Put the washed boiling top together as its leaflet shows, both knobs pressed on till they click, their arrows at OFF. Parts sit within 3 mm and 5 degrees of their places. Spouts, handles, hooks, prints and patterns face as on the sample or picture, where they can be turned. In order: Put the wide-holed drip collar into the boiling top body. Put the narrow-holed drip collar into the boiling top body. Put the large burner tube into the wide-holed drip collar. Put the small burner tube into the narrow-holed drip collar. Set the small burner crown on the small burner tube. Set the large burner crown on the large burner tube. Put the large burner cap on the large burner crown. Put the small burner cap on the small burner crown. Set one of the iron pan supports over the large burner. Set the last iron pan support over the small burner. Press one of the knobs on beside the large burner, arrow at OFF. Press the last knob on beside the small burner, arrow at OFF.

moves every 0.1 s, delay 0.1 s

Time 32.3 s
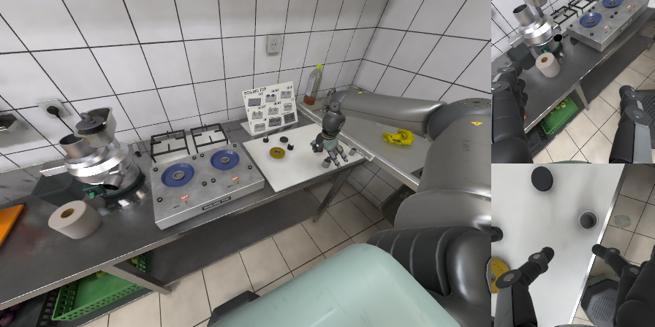C545 R600638406523594526572501431052t500464645i523602629m500534646r477599632e613548324 L373579231511551585590531470126t500576645i523426647m500426647r477426647e423569127 E476545

R526503506500500495500
R517501504500500497500r500503498
R508500501
Rr500504496
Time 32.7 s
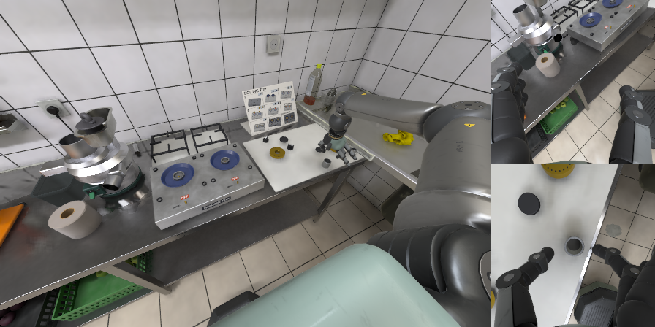C545 R609639408527593525572497431053t500464645i523602629m500534646r477600631e612548325 L373579231511551585590531470126t500576645i523426647m500426647r477426647e423569127 E476545

R500499499
Rr500502498
R500500499
R500504499
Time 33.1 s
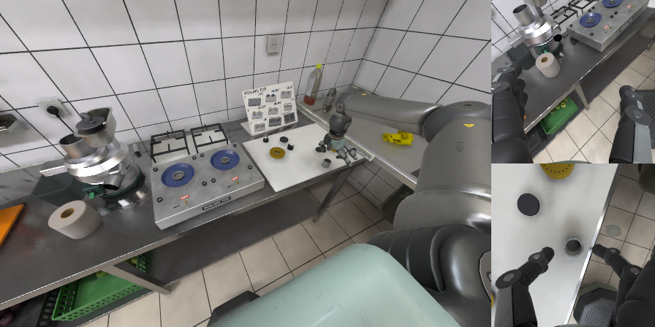C545 R609639408528593525572497431053t500464645i523602629m500534646r477603629e612549325 L373579231511551585590531470126t500576645i523426647m500426647r477426647e423569127 E476545

R499510498
R499516498501500499500e500510501
R499521498
R500520498
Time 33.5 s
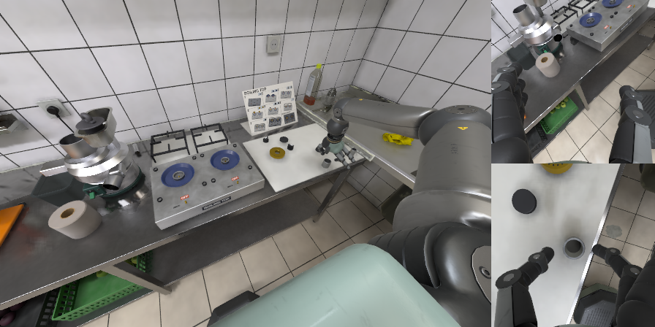C545 R608646408529592526572497431053t500464645i523602629m500534646r477603629e612552325 L373579231511551585590531470126t500576645i523426647m500426647r477426647e423569127 E476545

R500515500
R500512499
R500509499
R500504499
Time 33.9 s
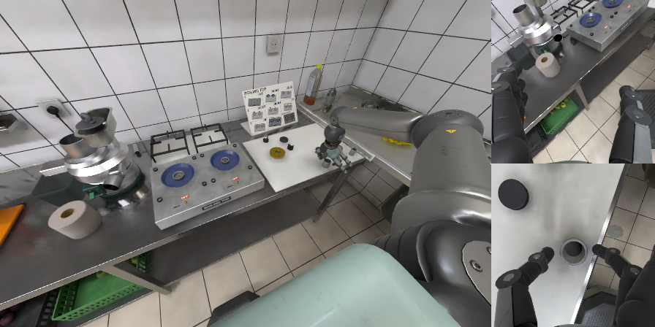C545 R608652408529592526572497431053t500464645i523602629m500534646r477603629e611554326 L373579231511551585590531470126t500576645i523426647m500426647r477426647e423569127 E476545

hold
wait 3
R499499499
hold
hold
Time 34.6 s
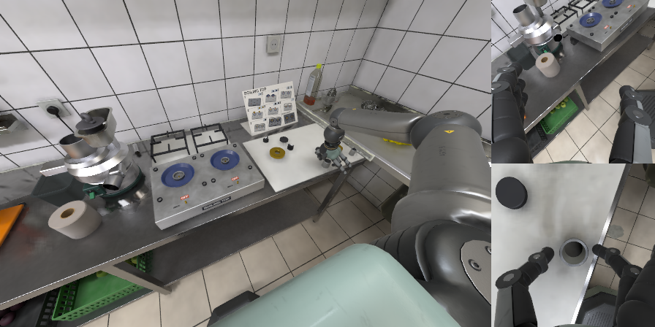C545 R608653408528592526572497431053t500464645i523602629m500534646r477603629e610554326 L373579231511551585590531470126t500576645i523426647m500426647r477426647e423569127 E476545

hold
Rt500503500m500497500
R501499498t500505500m500495500
hold
Rt500505500m500495500
Rt500505500m500495500
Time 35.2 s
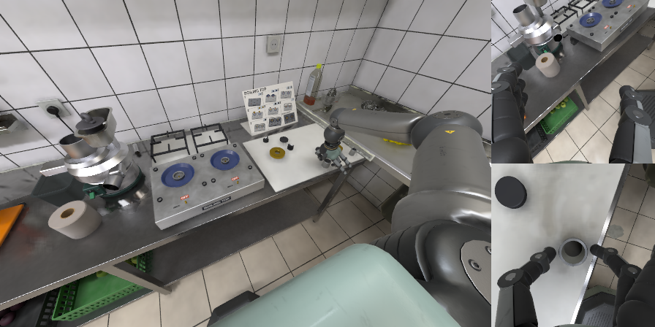C545 R608653407528592526572497431046t500467645i523602629m500531647r477603629e611554326 L373579231511551585590531470126t500576645i523426647m500426647r477426647e423569127 E476545

Rt500505500m500495500
Rt500505500m500495500
Rt500505500m500495500
Rt500506499i500500501m500491498r500499501
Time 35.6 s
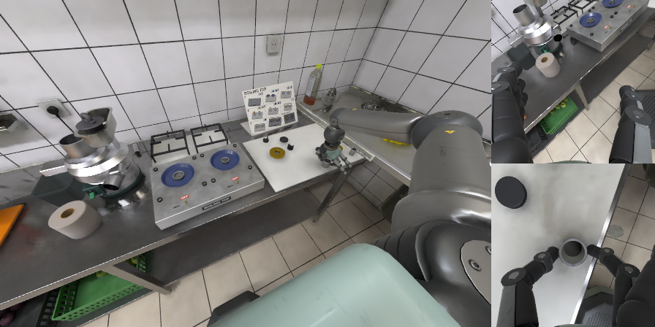C545 R608653408528592526572497431036t500472645i523602629m500526647r477603629e611554326 L373579231511551585590531470126t500576645i523426647m500426647r477426647e423569127 E476545

Rt500518494i500496504m500472489r500495504
Rt500529487i500494505m500457476r500494505
Rt500532485i500492507m500454473r500494505
R500495499t500533485i500493505m500454473r500494505
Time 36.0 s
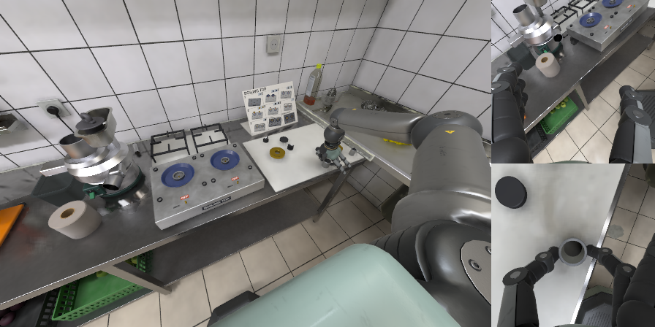C545 R608653408528592526572497431031t500474644i523598633m500524646r477598633e611554326 L373579231511551585590531470126t500576645i523426647m500426647r477426647e423569127 E476545

R500489499t500532485i500494505r500494505
R494484498500499500500i500493505r500493505
R485483496500496500500i500493504r500493504
R474484494500493500500i500496503r500493504
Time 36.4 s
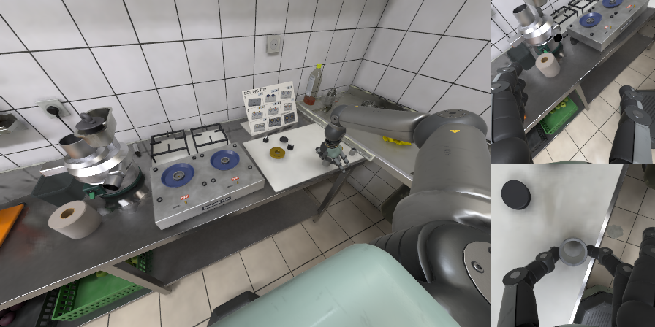C545 R607649407528592526573497431031t500475644i523591638m500524646r477592638e611553326 L373579231511551585590531470126t500576645i523426647m500426647r477426647e423569127 E476545

R461486492500489500500i500496502r500493504
R453487490500487500500i500497502r500493504
R449488489500486500500i500499501r500494503
R447488489500485500500i500498501
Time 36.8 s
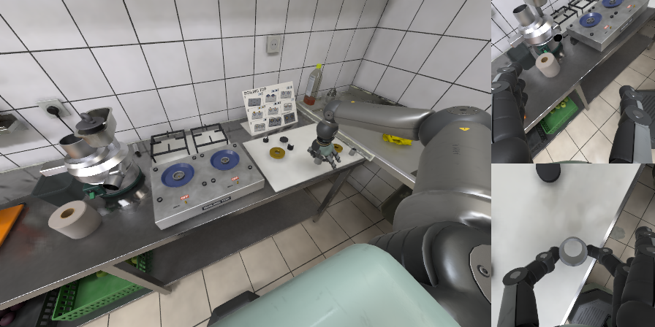C545 R592643404524592530582497443031t500475644i523585642m500524646r477583643e612551325 L373579231511551585590531470126t500576645i523426647m500426647r477426647e423569127 E476545

R448489489500485501500i500500499r500497501e490492508
R448489490500485501500i500502499r500497501e488491509
R448489489500485500500i500499500e485493511
R448489489500485500500e482492512
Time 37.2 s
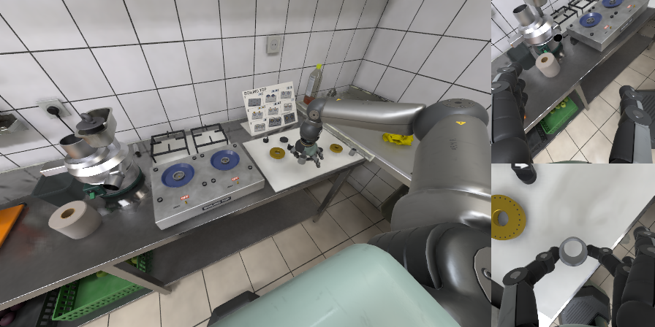C545 R566638399516592536594497466031t500475644i523587641m500524646r477578645e606548329 L373580231511551585590531470126t500576645i523426647m500426647r477426647e423569127 E476545

R448489489499485501500i500499500
R449488489499485501500i500497501
R448488489500485500500
R449490489500485500500i500496502
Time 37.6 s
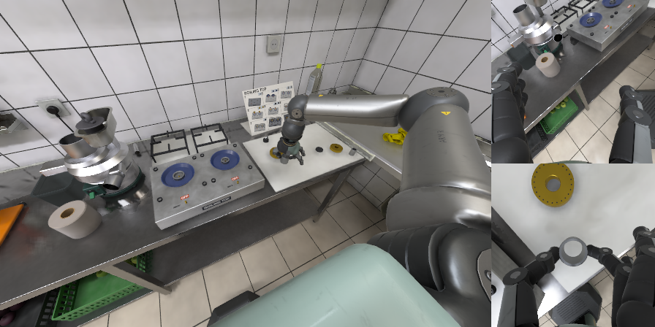C545 R545633394508592538599497485031t500475644i523583643m500524646r477577645e600544333 L373579231511551585590531470126t500576645i523426647m500426647r477426647e423569127 E476545

R449489490500485500500i500496502
R449489490500485501500e471491512
R448489490500485501500e470490511
R449489490500486501500e468491510
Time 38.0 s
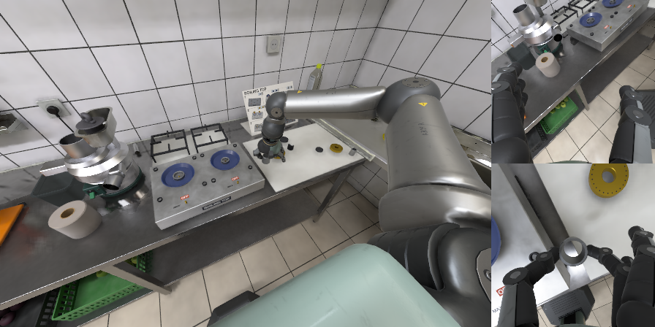C545 R519629389498592538599497511031t500475644i523578645m500524646r477577645e585540339 L373580231511551585590530470126t500576645i523426647m500426647r477426647e423569127 E476545

R448489490500485500500
R449489490500485500500
R449488490500485501500
R449489490500485501500
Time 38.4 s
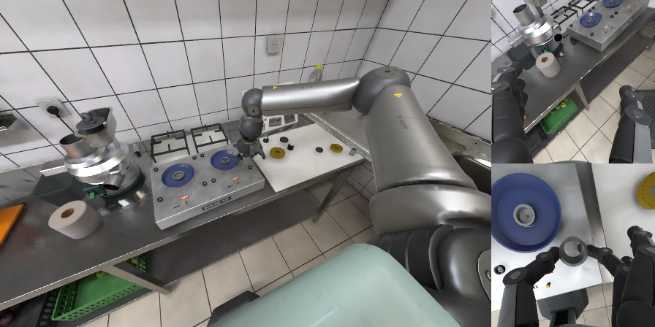C545 R496624384490592537594497533031t500475644i523578645m500524646r477577645e570537343 L373580231511551585590530470126t500576645i523426647m500426647r477426647e423569127 E476545

R450489490500485500500
R450489490500485500500
R449489490500486501500
R449489490500486501500
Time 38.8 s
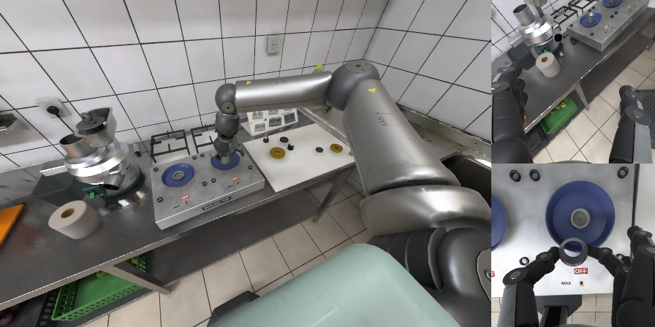C545 R473619379482592534584497554031t500475644i523578645m500524646r477577645e554535343 L373580231511551585590530470126t500576645i523426647m500426647r477426647e424569127 E476545

R449489490500485500500e460494496
R449491490500484500500e459495494
R448494490500485501500e458497492
R450501490500486501500e458503491
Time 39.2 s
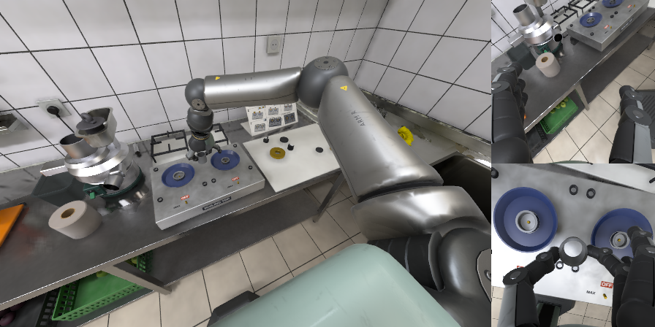C545 R449616374475593528570497572031t500475644i523578645m500524646r477577645e536533340 L373580231511551585590530470126t500576645i523426647m500426647r477426647e424569127 E476545

R452507491500486501500e458508490
R460516492500488501500e463514491
R471523494501491501500e471517493
R484525496501495501500e482519497
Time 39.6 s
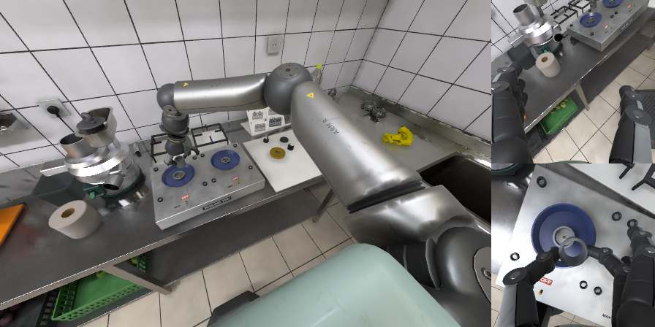C545 R431619371470593523556498583031t500475644i523578645m500524646r477577645e524536337 L373580231511551585590530470126t500576645i523426647m500426647r477426647e424569127 E476545

R494520498500498501500
R500513499
hold
hold
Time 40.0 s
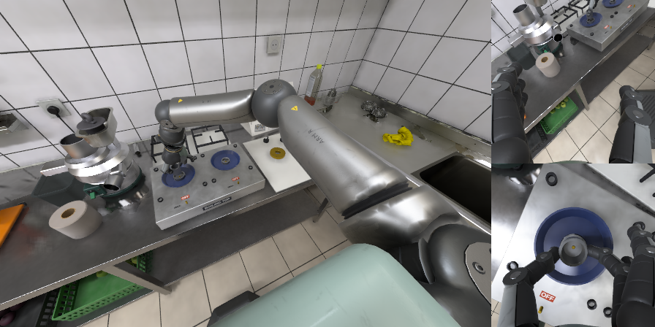C545 R426629370468592521552498585031t500475644i523578645m500524646r477577645e519543336 L373580231511551585590530470126t500576645i523426647m500426647r477426647e424570127 E476545

hold
hold
hold
hold
R503499500
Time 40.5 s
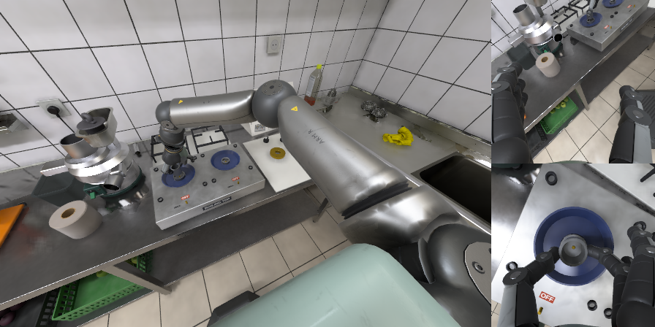C545 R426629370468592522552498585031t500475644i523578645m500524646r477577645e519543336 L373580231511551585590530470126t500576645i523426647m500426647r477426647e424570127 E476545

hold
hold
hold
R502504499
R502509498
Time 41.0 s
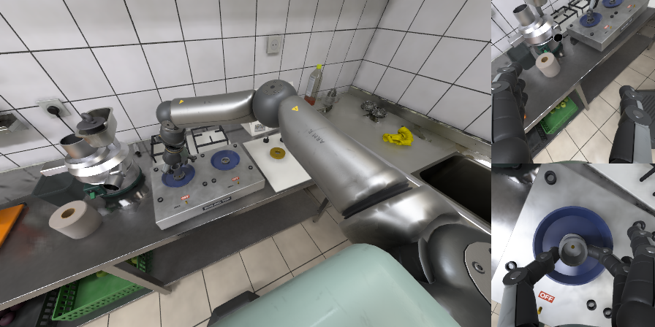C545 R427629370468592522552498585031t500475644i523578645m500524646r477577645e520543336 L373580231511551585590530470126t500576645i523426647m500426647r477426647e424569127 E476545

R502510498
R502509499
R502509499
R501508499
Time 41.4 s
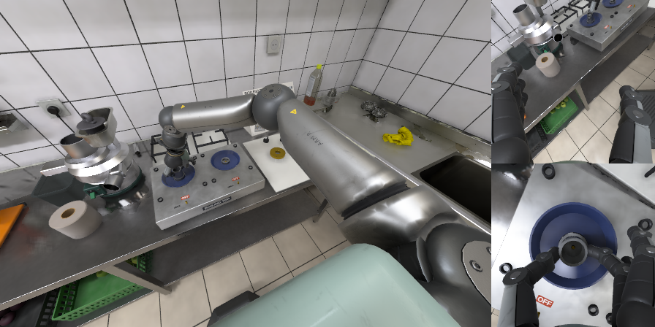C545 R427633369468592522552498585031t500475644i523578645m500524646r477577645e520545337 L373580231511551585590530470126t500576645i523426647m500426647r477426647e424570127 E476545

R501504499
hold
hold
hold
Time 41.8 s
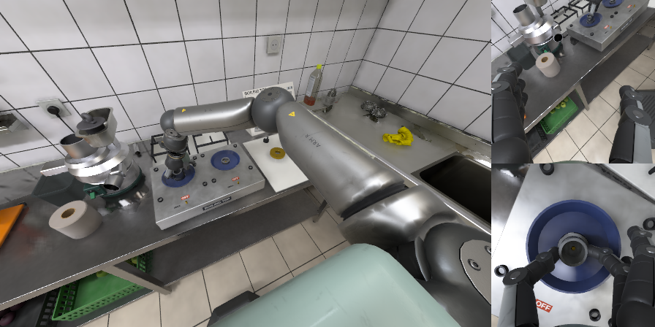C545 R427636369468592522552498585031t500475644i523578645m500524646r477577645e519547337 L373580231511551585590530470126t500576645i523426647m500426647r477426647e424569127 E476545

hold
R502499500500500499500t500524490m500463482
Rt500509498m500486496
R501499499t500499500m500500501
Rm500501500
Rt500499500
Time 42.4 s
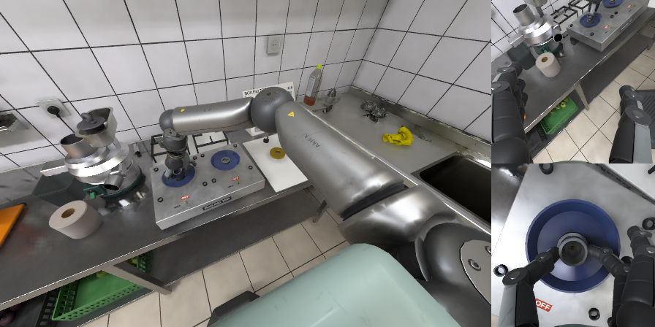C545 R427636369469593522552497585035t500473644i523578645m500526647r477577645e519547336 L373580231511551585590530470126t500576645i523426647m500426647r477426647e424570127 E476545

Rm500500499
Rt500498500m500501500
Rt500493500i500508496m500506500r500508496
Rt500491500i500514492m500508500r500514492
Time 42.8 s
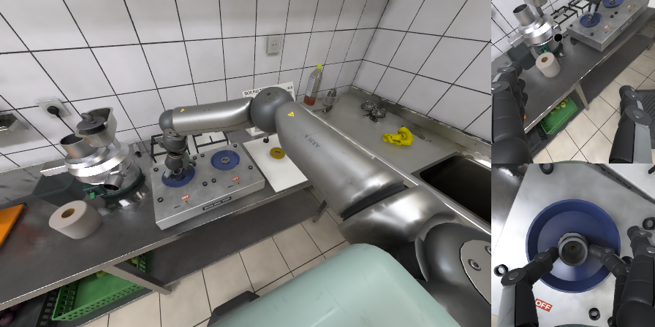C545 R427636369469593522552497585040t500470644i523579645m500528646r477579644e519547336 L373580231511551585590530470126t500576645i523426647m500426647r477426647e424570127 E476545

Rt500494500i500516491m500506500r500514492
R501498500i500513491m500502500r500513492
R501493500i500511492r500510493
R502486500i500504496r500509494
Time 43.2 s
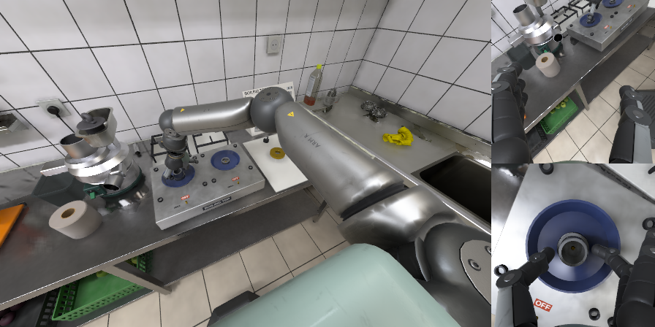C545 R427635369469593522552497585051t500465644i523596635m500533646r477596635e519546336 L373580231511551585590530470126t500576645i523426647m500426647r477426647e424569127 E476545

R504482500i500507494r500507495
R507483500500501500500i500504496
R516486503500504500500
R527488507500507500500i500503498
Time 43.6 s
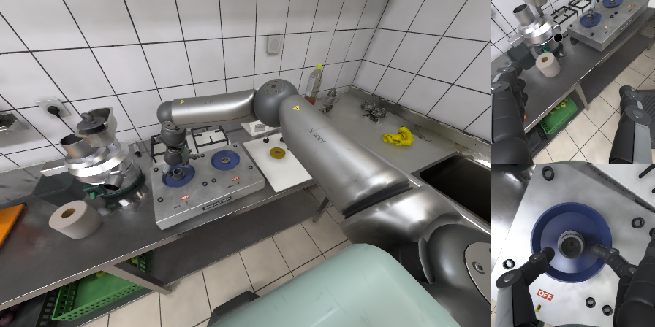C545 R430628370470593523554497584051t500465644i523600631m500533646r477601630e522542337 L373580231511551585590530470126t500576645i523426647m500426647r477426647e424570127 E476545

R539491509500510500500r500502498
R548494511500512500500r500502498
R551495513500513500500
R551496513500514500500
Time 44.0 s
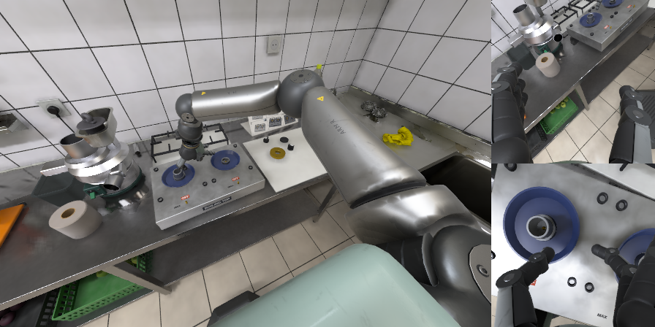C545 R449625376474593528568497574051t500465644i523602630m500533646r477601631e538539342 L373580231511551585590530470126t500576645i523426647m500426647r477426647e424570127 E476545

R551496512500514499500
R552496512500513499500
R551496512500513500500
R551497513500513500500
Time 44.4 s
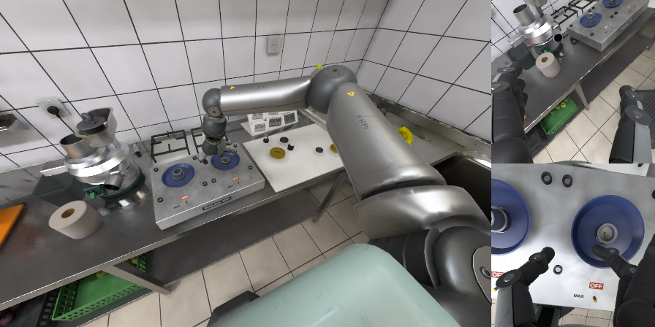C545 R468624381480593532580497560051t500465644i523601630m500533646r477601631e550538344 L373580231511551585590530470126t500576645i523426647m500426647r477426647e424569127 E476545

R551497513500514500500
R551496512500514499500
R551496512500513499500
R550496513500513500500
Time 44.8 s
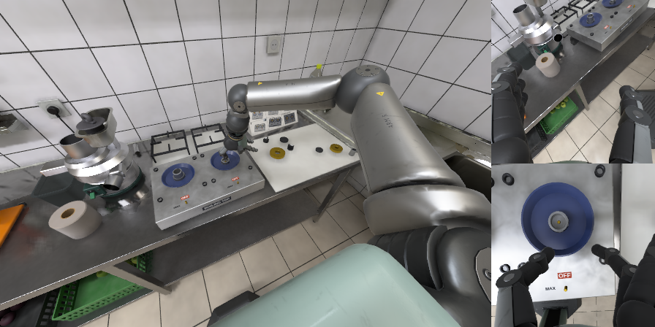C545 R490623387487593535591497542051t500465644i523601630m500533646r477601631e566538343 L373580231511551585590530470126t500576645i523426647m500426647r477426647e423569127 E476545

R546497511500512500500e528498493
R540497509500510500500e520497494
R530497507500508500500
R520498505500506499500
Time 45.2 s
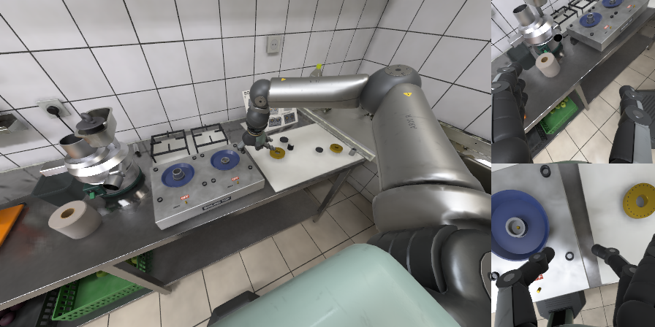C545 R509621393493593537596497526051t500465644i523601630m500533646r477601631e579537341 L373580231511551585590530470126t500576645i523426647m500426647r477426647e423569127 E476545

R511499502
R504499500500501500500
hold
hold
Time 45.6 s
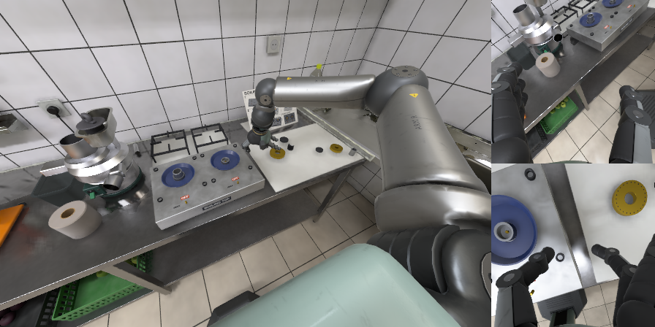C545 R513621394495593537597497522051t500465644i523601630m500533646r477601631e582537340 L373580231511551585590530470126t500576645i523426647m500426647r477426647e423569127 E476545

hold
hold
hold
R500500499
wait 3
B504495495
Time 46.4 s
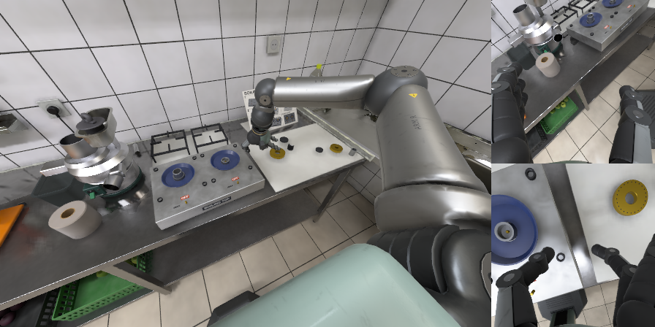C545 R512621394495593537597497522051t500465644i523601630m500533646r477601631e582537340 L373580231511551585590530470126t500576645i523426647m500426647r477426647e423569127 E476545

B513486486
B523474475
B531465467
R504504506 B536459462
